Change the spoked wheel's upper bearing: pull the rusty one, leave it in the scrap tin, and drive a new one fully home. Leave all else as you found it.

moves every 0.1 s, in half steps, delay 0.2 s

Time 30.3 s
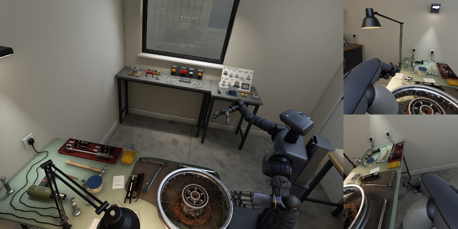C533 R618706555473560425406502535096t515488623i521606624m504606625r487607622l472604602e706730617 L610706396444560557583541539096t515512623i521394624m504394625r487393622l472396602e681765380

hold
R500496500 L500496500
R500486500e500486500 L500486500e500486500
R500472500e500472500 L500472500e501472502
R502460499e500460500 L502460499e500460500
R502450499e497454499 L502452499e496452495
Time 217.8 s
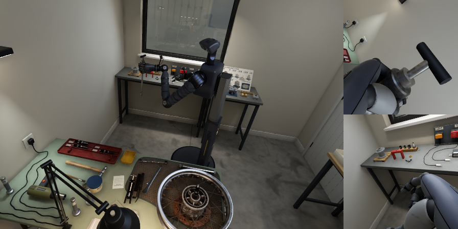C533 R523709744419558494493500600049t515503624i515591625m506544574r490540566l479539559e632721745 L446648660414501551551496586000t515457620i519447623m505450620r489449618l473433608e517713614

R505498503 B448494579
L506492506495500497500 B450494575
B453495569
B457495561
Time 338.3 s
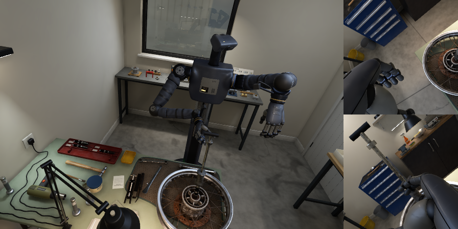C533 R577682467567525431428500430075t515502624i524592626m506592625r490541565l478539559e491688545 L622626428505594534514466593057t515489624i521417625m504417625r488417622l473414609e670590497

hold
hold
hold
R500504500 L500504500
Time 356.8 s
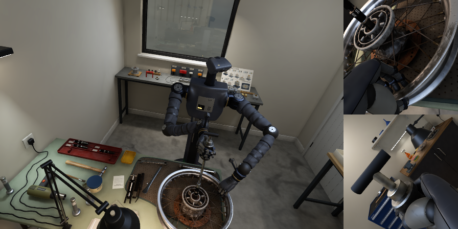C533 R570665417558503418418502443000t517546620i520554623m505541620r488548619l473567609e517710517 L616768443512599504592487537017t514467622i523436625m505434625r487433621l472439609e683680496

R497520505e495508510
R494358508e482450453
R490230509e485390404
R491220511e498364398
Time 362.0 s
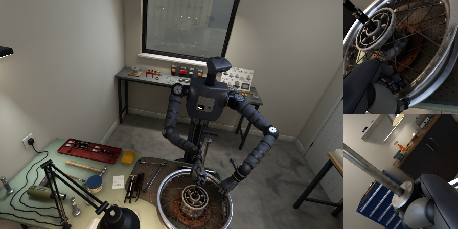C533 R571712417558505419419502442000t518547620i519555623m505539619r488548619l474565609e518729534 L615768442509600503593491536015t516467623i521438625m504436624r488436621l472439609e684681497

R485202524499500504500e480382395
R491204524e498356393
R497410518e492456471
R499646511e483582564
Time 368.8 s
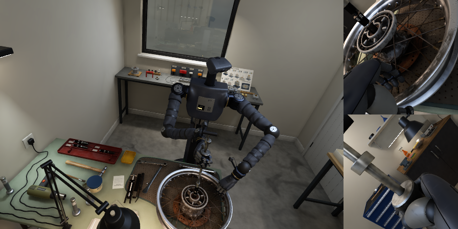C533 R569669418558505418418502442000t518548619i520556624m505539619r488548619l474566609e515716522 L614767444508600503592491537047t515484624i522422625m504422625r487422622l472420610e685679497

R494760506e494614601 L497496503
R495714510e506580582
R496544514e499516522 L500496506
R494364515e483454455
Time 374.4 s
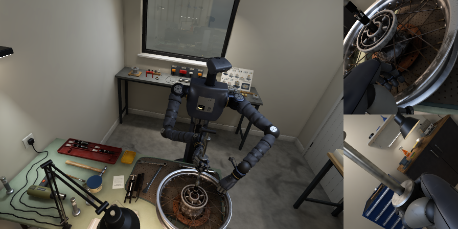C533 R569695420558504419419500442000t518549619i520556624m505539619r488548619l474565609e515723528 L614767444508600503592491537047t515484624i522422625m504422625r487422622l472420610e685680497

R496498512e495500504
R491376511e480462458
R487266511e476420415
R489196510e490372381
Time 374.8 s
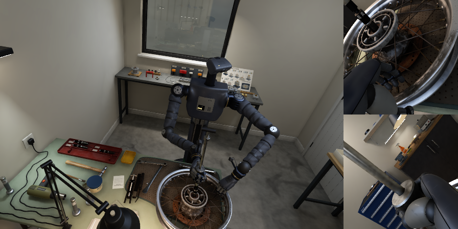C533 R570708420558503419419500442000t517549619i520556624m505539619r488548619l474565609e517730536 L614767444508600503592491537047t515484624i522422625m504422625r487422622l472420610e685679497

R497270516e500390410 L497494505
R499512517e492508509
R497712509e490602590
R493742504e497602600
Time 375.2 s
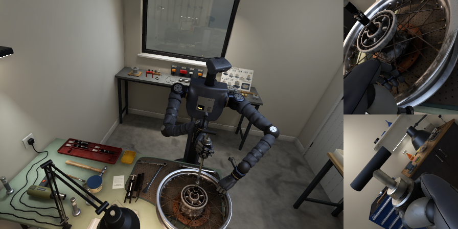C533 R569662420558503419419500442000t518549619i520556624m505539619r488547619l474565609e515710517 L614766444508600503592491537047t515484624i522422625m504422625r487422622l472420610e685679497

R492676507e507564571 L496498501
R493612511e508536544
R496562514e504518524
R492522513 L498494507
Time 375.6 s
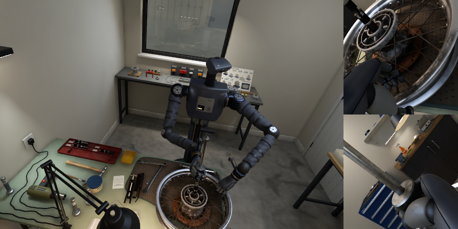C533 R569710419558503419419501442000t518549619i520556624m505539619r488548619l474565609e516729535 L613767444509600503592491537047t515484624i522422625m504422625r487422622l472420610e685679497

hold
hold
R487522504
hold
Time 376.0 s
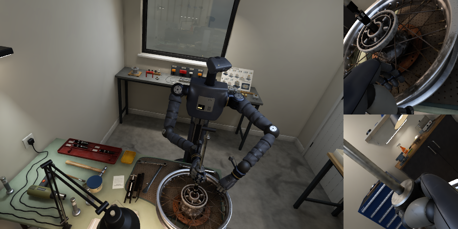C533 R570712420559503419419498441000t519549619i521556624m505539619r488547619l475565608e517731537 L614766445508600503592491537047t515484624i522422625m504422625r487422622l472420610e685679497

hold
R487518504506502498500
R486498496
R486412496504504499500e485472467
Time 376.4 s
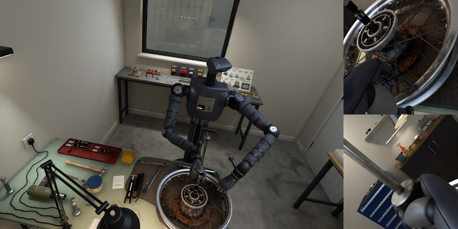C533 R570713420559504419419498441000t519549619i521556624m505539619r488547619l475565608e517730536 L614766444508600503592491537047t515484624i522422625m504422625r487422622l472420610e684680497

R486302503e477436432
R490208514e486386395
R490202520501500502500e500360391
R494406515e496456468 L498496507
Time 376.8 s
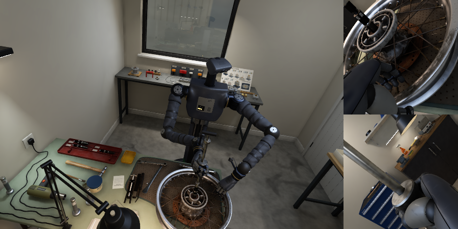C533 R569687417558506418418502442000t518549619i520556624m505539619r488547619l474565609e515724528 L614767443508600503592491537047t515484624i522422625m504422625r487422622l472420610e685680497

R496660506e488582565
R495740504e494608595
R494704508e504580581
R496630512e506544551
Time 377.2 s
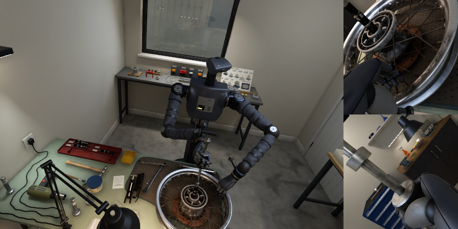C533 R569687418558506419419502442000t518549619i520556624m505539619r488548619l474565609e515718523 L614767444508600503592491537047t515484624i522422625m504422625r487422622l472420610e685680497

R496568514e502522527
R491444511e489484485
R487328511e475444443
R487228511e480396401
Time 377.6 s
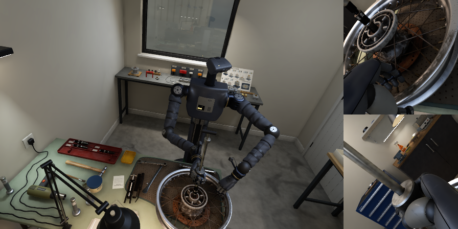C533 R570712418558506419419502442000t517549619i520556624m505539619r488548619l474566609e518730535 L614767444508600503592491537047t515484624i522422625m504422625r487422622l472420610e685679497

R490190514e496356381
R495354516e497432446
R497618509e487562551
R496734506e491608594
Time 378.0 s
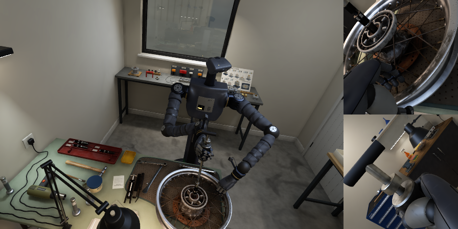C533 R568661418558505419418502442000t517549619i520556624m505539619r488548619l474565609e516711517 L614766444508600503592491537047t515484624i522422625m504422625r487422622l472420610e685679497

R494720506e501586586
R495644510e507550554
R496582512e506526530
R494470513e491492492
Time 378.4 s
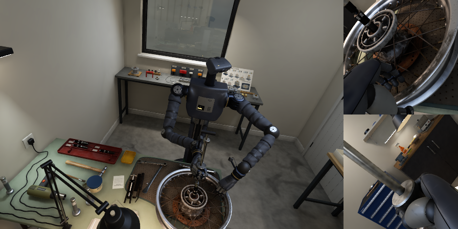C533 R569706418558505419419502442000t518549619i520556624m505539619r488548619l474565609e516727531 L613767444509600503592491537047t515484624i522422625m504422625r487422622l472420610e685679497

R489350510e477452449
R484244509e478406408
R487188513e495360382
R495308516e498408429
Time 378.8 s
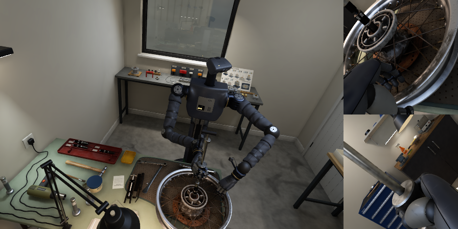C533 R569693417558505419419502442000t517549619i520556624m505539619r488548619l474565609e516726531 L614767444508600503592491537047t515484624i522422625m504422625r487422622l472420610e685679497

R497568511e489534529
R495726504e490608590
R493734504e500596590 L496498501
R494658508e507556561
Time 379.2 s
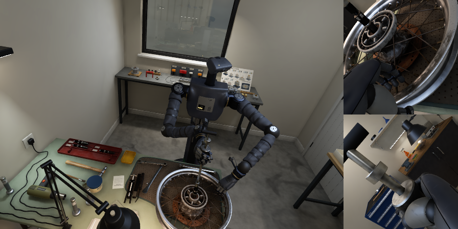C533 R569681418558506419419502442000t518549619i520556624m505539619r488548619l474565609e515714520 L614766444508600503592491537047t515484624i522422625m504422625r487422622l472420610e685679497

R498592513e505530534
R494496515e494500502
R489370512e478460459
R486262509e476416415 L496496506
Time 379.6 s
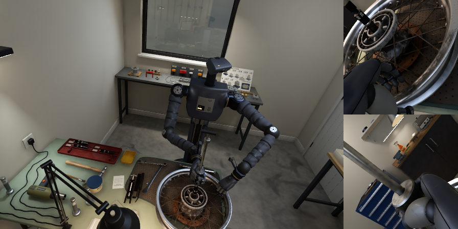C533 R570712418559505419419502441000t517549619i520556624m505539619r488548619l474565609e518730535 L614767444508600503592491537047t515484624i522422625m504422625r487422622l472420610e685680497

R487196511e491368383
R495268516e500388411
R496512514e490508508
R496712506e488602586
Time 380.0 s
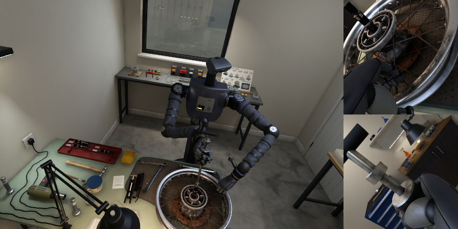C533 R568664418558504419418502442000t518549618i520556624m505539619r488548619l474565609e516714520 L614766444508600503592491537047t515484624i522422625m504422625r487422622l472420610e685679497

R494742502e498602595
R494674506e507564567
R496606512e507534540
R496522514e497508511
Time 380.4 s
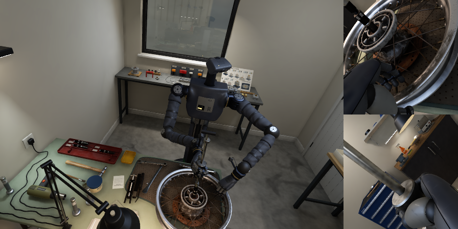C533 R569703417558506419419502442000t518549619i520556624m505539619r488548619l474565609e516725530 L613767444509600503592491537047t515484624i522422625m504422625r487422622l472420610e685679497

R491394511e482468466
R484282509e475426424
R487202511e486376387
R493232517e500372397
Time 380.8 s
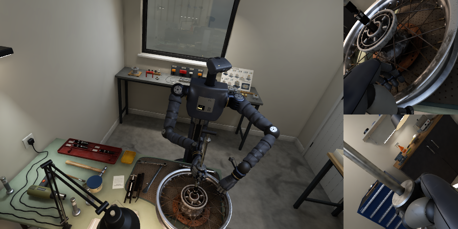C533 R569698418558505419419502442000t517549618i520556624m505539619r488548619l474565609e517728533 L614767444508600503592491537047t515484624i522422625m504422625r487422622l472420610e685679497

R496458514e494482487
R498690507e487592576
R495744504e495606594
R494690506e506572574
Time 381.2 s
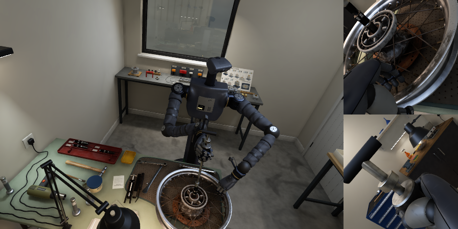C533 R569674418558506419419502442000t517549618i520556624m505539619r488548619l474565609e516712518 L614766444508600503592491537047t515484624i522422625m504422625r487422622l472420610e685679497

R496620512e509540546
R496570514e505520528
R493526511e499506511
Re494504506
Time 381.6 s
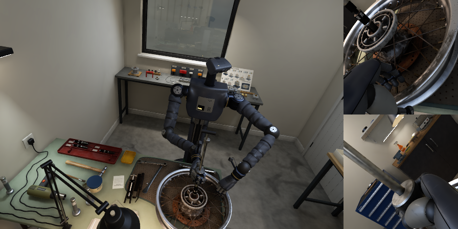C533 R570713418559505419419501441000t518549618i521556624m505539619r488548619l474565609e518730535 L614767444508600503592491537047t515484624i522422625m504422625r487422622l472420610e685679497

R487518506
hold
R488518508
hold
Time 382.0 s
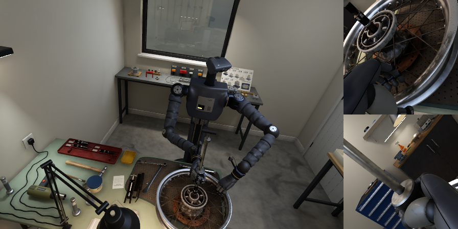C533 R570713418559506419419500441000t519550618i521556624m505539619r488548619l475565608e518730535 L614766444508600503592491537047t515484624i522422625m504422625r487422622l472420610e685679497

hold
hold
hold
R483396506501504497500e482472470
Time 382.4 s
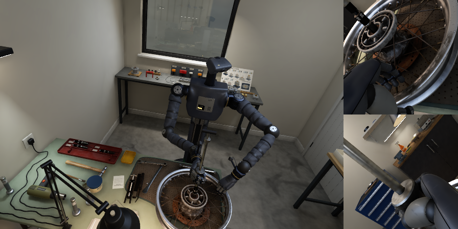C533 R570713418559506419419500441000t519550618i521556624m505539619r488547619l475565608e517730535 L614766444508600503592491537047t515484624i522422625m504422625r487422622l472420610e685679497

R482270508e474426422
R485176511e487372384
R492196520e505350387
R494402515e498452467
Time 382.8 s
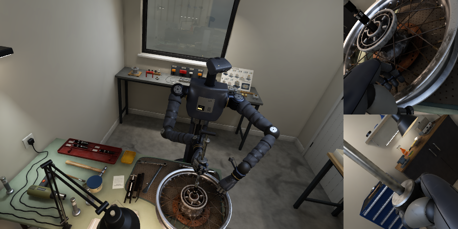C533 R568683417558506419418502442000t518549618i520556624m505539619r488548619l474565609e515723527 L614767444508600503592491537047t515484624i522422625m504422625r487422622l472420610e685680497

R495642510e485582564
R496478506509502501500e502478487
hold
R500558513503498503500e494530525 L499494504
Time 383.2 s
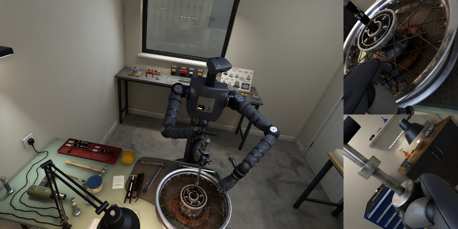C533 R568680418557508418418504443000t517549618i520556624m505539619r488548619l474566609e515716521 L614767444508600503592491537047t515484624i522422625m504422625r487422622l472420610e685679497

Re489570550
hold
hold
hold
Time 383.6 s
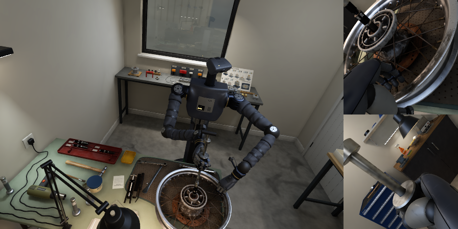C533 R569681417558506419418505442000t517550618i520556624m505539619r488548619l475566609e516719523 L614766444508600503592491537047t515484624i522422625m504422625r487422622l472420610e685680497

R494498506
R494516506
R492542509501502502500e494518519
R493564511501500502500e492526528
